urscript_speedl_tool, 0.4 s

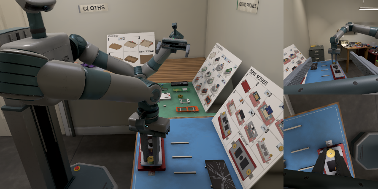R -3 531 610, 0 100 0, -90 0 44, 27. L 125 263 1029, -22 7 -97, -97 -12 21, 128. Camera 576, -3 42 91, 100 7 0

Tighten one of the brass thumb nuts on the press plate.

speedl(in_tool([0.000, 0.000, 0.002, 0.00, 0.00, -2.02]), a=5) # right
rq_move(176) # right
speedl(in_tool([0.000, 0.000, 0.000, 0.00, 0.00, 0.00]), a=5) # left
rq_move(0) # left
